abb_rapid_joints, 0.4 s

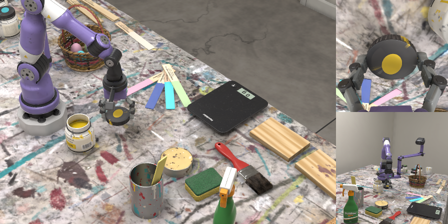R joints 12 5 126 0 48 -103, 245 -54 79, 1 0 -100, -100 -2 -1, 69. Camera 461 -1284 1173, -4 75 -66, 100 6 0
MoveAbsJ [12.5,5.4,126.2,-0.1,48.0,-103.4], vmax, fine, tool0;
g_MoveTo 69.5;

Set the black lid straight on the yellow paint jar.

MoveAbsJ [23.5,-11.5,127.1,0.5,64.5,-134.2], vmax, fine, tool0;
g_MoveTo 59.6;
